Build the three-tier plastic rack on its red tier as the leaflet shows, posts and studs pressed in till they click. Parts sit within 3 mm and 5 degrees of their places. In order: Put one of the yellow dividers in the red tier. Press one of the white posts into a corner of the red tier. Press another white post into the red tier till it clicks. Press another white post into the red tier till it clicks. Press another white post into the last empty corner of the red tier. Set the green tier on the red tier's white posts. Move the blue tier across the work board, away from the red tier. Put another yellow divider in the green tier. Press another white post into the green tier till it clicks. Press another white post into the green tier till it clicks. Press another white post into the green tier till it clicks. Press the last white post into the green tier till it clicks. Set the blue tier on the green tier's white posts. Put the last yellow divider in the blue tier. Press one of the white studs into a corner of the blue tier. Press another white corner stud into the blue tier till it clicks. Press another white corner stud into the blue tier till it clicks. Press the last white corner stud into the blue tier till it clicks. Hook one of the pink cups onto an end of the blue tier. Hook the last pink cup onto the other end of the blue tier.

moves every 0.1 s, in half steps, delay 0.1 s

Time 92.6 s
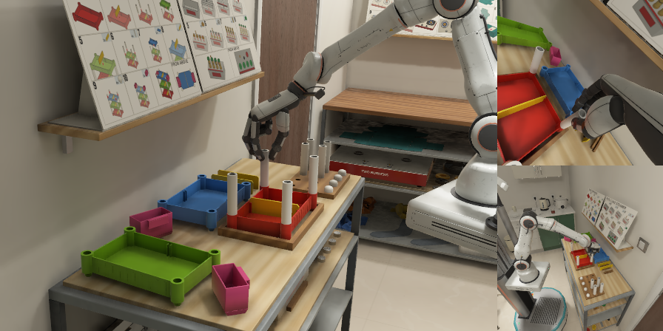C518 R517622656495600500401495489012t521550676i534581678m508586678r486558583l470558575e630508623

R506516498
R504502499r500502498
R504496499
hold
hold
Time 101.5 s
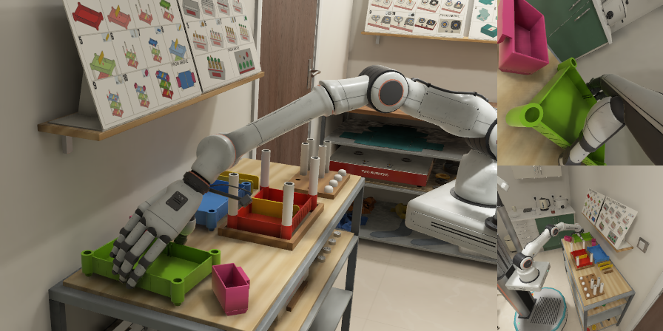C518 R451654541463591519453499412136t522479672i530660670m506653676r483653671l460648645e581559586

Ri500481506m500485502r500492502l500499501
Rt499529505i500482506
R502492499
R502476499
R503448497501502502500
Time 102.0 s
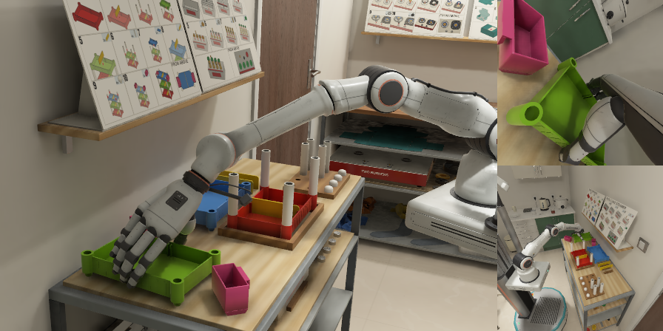C518 R451653541464591519453499412136t523484673i530659670m506653676r482653671l460648645e581559586

R509416495501506502500t496528504
R522402497500516500500
R536406507500528500500
R543412524502534499500
R550418543502536499500t494526503i500479507m501483502r501491502
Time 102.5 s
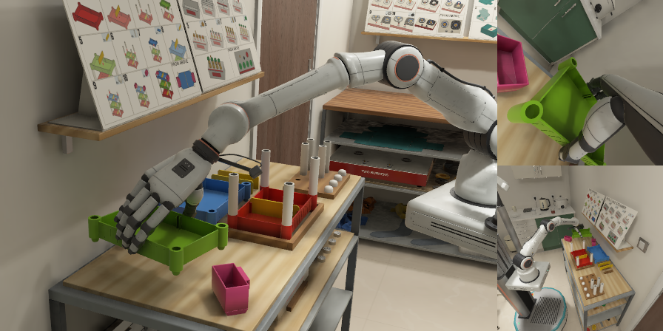C518 R456632542466591524440498420136t524485674i529661669m505655676r482654671l460648645e588545585

R551428561502536499500
R552436569502536499500
R554442575502536499500
R557446578504536499500t493525503i501478507
R559454580504538499500
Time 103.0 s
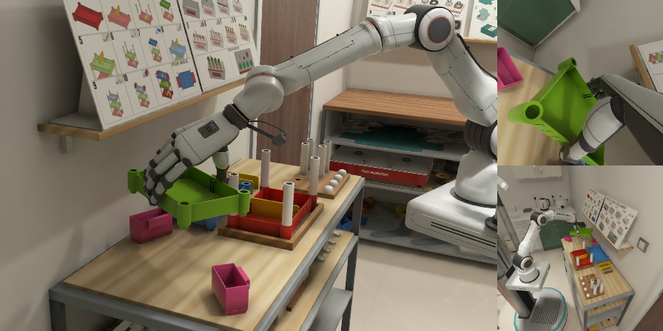C518 R471615560475591532417497444136t523486674i530661669m506655676r483655671l460648645e604524589

R560460582504538499500
R560466582503536497500
R562472581503536497500
R564478580503538497500
R568482579503538497500
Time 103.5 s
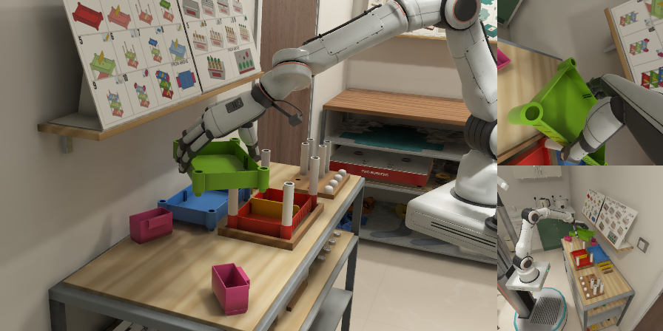C518 R488606582488592538403497476136t521485674i530660669m506655676r483655670l460648645e619512595

R568486579503538497500
R567490577504538499500
R567494577503538497500t495524503m501482502r501489503
R567498577503536497500
R566502575503536497500
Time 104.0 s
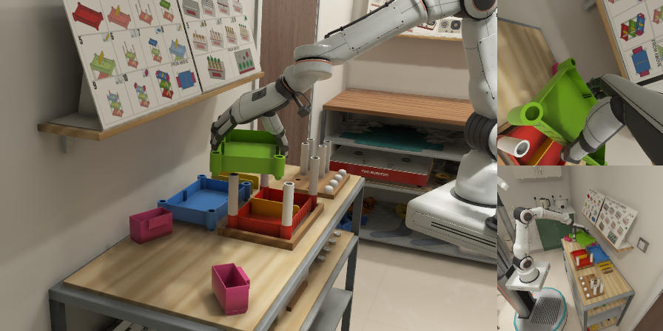C518 R507604603503592540401498511136t521485674i531660669m506655676r483655670l460648645e631506599

R565506571503534497500
R556508562503530497500
R545512548503524497500
R528514529501514497500
R515518514501506497500t495523503i499479507
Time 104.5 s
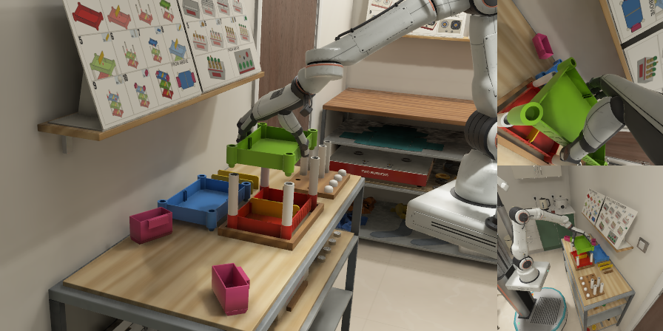C518 R522607619514592538407499537136t521485674i531660669m506655676r483655670l460648645e638503602

R504514505
hold
hold
hold
hold
Rt495522503i499478507m500481503r500488503
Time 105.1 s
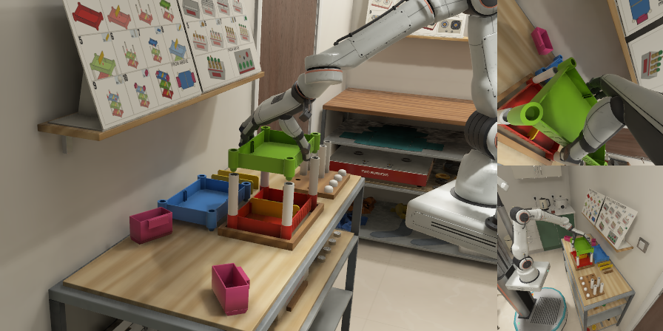C518 R522609620515591538408499538136t521485673i530660669m506655676r483655671l460648645e637504602

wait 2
R505498496499502503500
R506500494497502503500
R505500496
R504502499
R502504499t495521503
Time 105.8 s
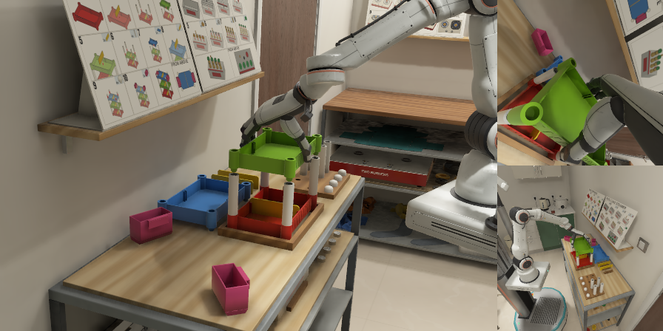C518 R523610619514592537408499539136t521485673i530660669m506655676r483654671l460648645e638504602

R503506501
R503506501
R503508501
R502510499
R502510499
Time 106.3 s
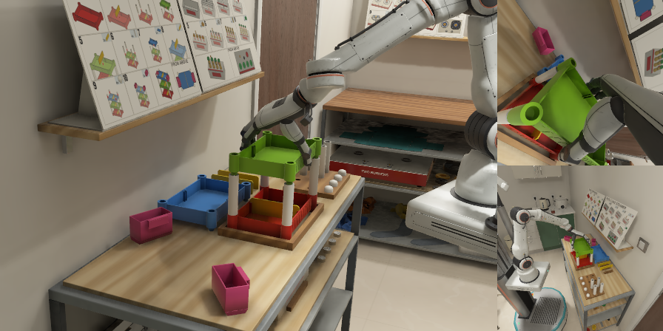C518 R523613619514592537408499539136t521485673i530659669m506654676r483654671l460648645e637504602

R503510501
R503508501
R503504501
hold
hold
Ri500478507r501487503
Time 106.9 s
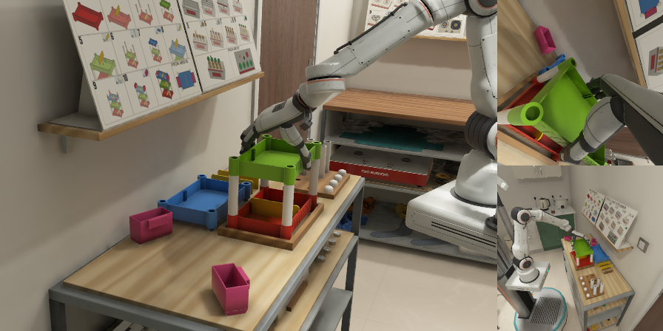C518 R523615619514592536408499539136t521484673i530660669m506655676r483655671l460648645e635504602

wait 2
Rt498511502i500489504m500491502r500494502
Rt500501500i500500501m500500501r500501500
R503498501t500499499i500501499m500501499r500501499l500501499
R503496501t500498499i500500499m500501499r500501499l500502499
R503484501t500498499i500500499m500501498r500502498l500504497
R499470498t499497498i500502498m500502498r500503498
R493456492498502501500t497492496i500505496m500508494r500508494l501506496
R481448481496502501500t497491496i500504498l500512491
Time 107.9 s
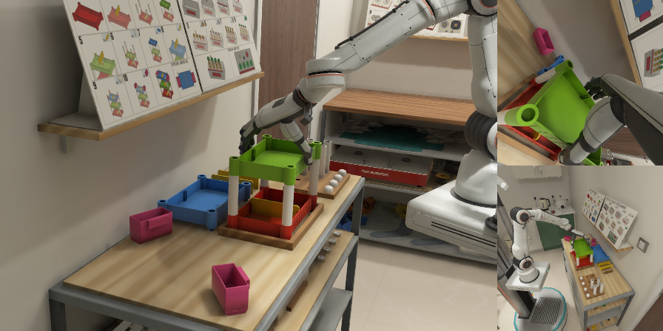C518 R523611618514592536408499539136t521480671i530663667m506658674r482658668l461648645e637504602

R462446462493500504500t498493497i500502500m500504496
R445454446491502505500t499496498i500498502r500501499l499508494
R434464439489504506500i500496503l499505496
R430478434487506506500t502498499
R435496435485510507500t503499500l499503498
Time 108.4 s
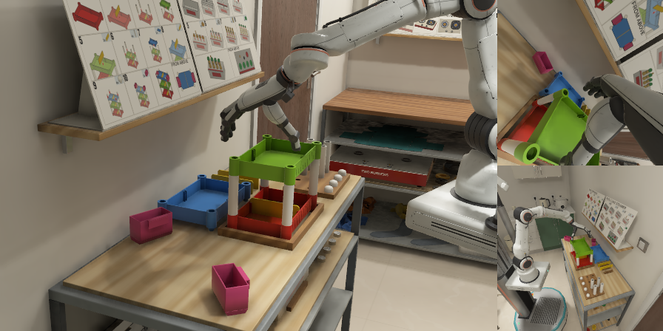C518 R508599605511595529409498542136t518471667i530664667m506663669r482664664l461657639e631506600

R439514442486512509500
R445534455485512511500
R449550466483514512500
R442556470485522511500
R429554468489530512500
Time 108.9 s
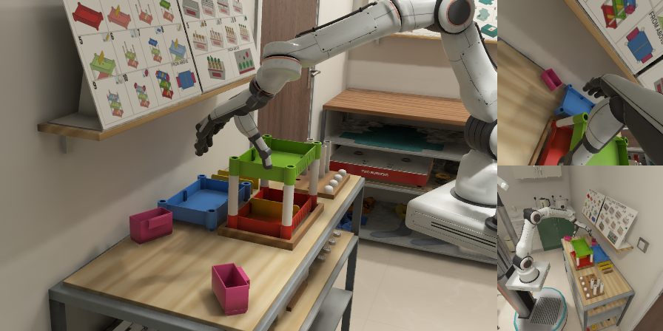C518 R492608591507599514415499553136t521470667i530663668m506663669r482664664l460660637e616514594

R419554465493532511500
R420552467495532510500
R425550476495528510500
R431548487497526509500
R436548504497520511500
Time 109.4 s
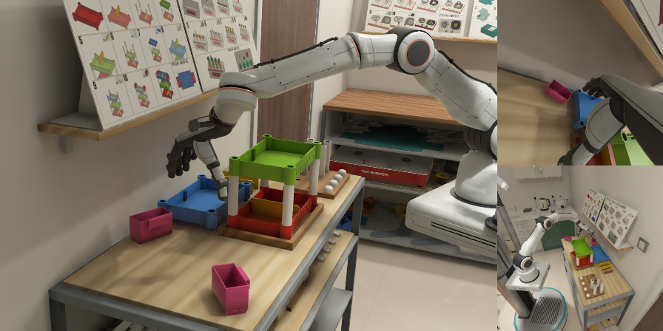C518 R470622582503600506435497576136t521470667i530663668m506663669r482664664l460660637e593536586

R440550523497514509500
R461542555496502508500
R485534583496490506500
R507520599496480506500
R522512602497474503500
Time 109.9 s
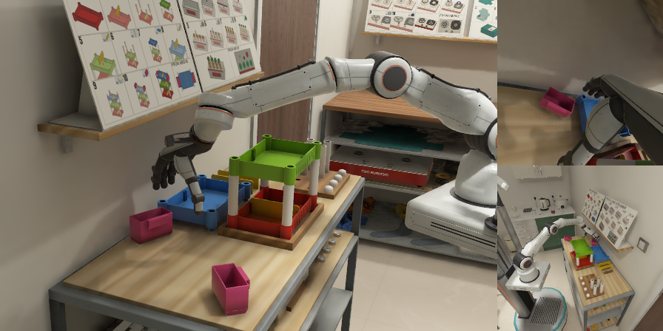C518 R458635595498600503438497579136t521470667i530663668m506663669r482664664l460660637e583551589

R533506603497472503500
R539504601496470501500
R541502600498470501500
R543502600500470500500
R542502591499472498500
